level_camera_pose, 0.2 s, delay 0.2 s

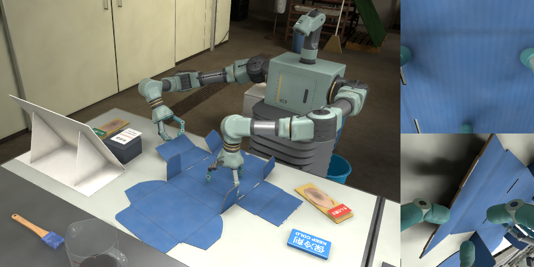R -85 749 1269, 45 80 -40, 59 -61 -53, 45, tips 0 -29 133, 27 16 133, -27 16 132. L 133 787 1031, -1 100 0, -98 -1 22, 132, tips 0 73 147, 66 -37 145, -64 -38 146. Base. Camera 803, 2 49 87, 100 -4 0
R479687567545580460559439447045t500500500i500500500m500500500 L533697508499600500402499522132t500500500i500500500m500500500 B500500500

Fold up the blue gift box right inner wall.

R476695569540584464563446444047t500497500 L534701508500600501402500521117t500498501i493502502m504503502
